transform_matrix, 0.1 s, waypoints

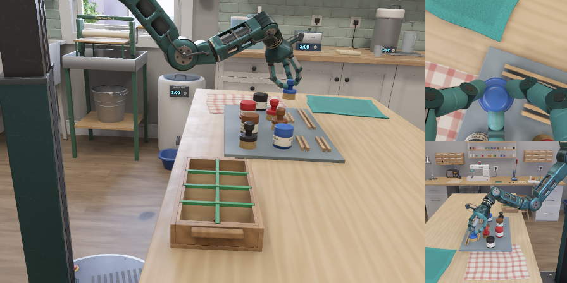R 683 45 994, 49 0 -87, -44 -87 -24, 23, tips 0 -20 153, 17 10 153, -17 10 152. Base. Camera 35 -1094 1251, 30 89 -35, 95 -30 4
matrix: 0.756 -0.437 0.487 0.683 -0.500 -0.866 -0.001 0.045 0.423 -0.243 -0.873 0.994; gripper: 0.023; thumb: 0.000 -0.020 0.153; index: 0.017 0.010 0.153; middle: -0.017 0.010 0.152
base: 0.000 0.000 0.000

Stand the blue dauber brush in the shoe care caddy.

matrix: 0.758 -0.443 0.480 0.682 -0.505 -0.863 0.001 0.040 0.414 -0.243 -0.877 1.001; gripper: 0.008; thumb: 0.000 -0.010 0.148; index: 0.004 0.002 0.146; middle: -0.006 0.003 0.146
base: 0.000 0.000 -0.001
